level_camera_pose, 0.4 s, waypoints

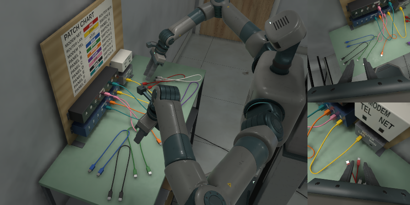R -18 991 1320, -41 91 -11, -24 0 97, 37. L -29 795 692, -30 93 22, 58 -1 82, 36. Base. Camera 1054, 1 67 74, 100 -2 0
R495748580459591489476500597037 L493699423470593522558499582036 B500500500

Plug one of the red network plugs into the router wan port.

R495749580459590489475500597037
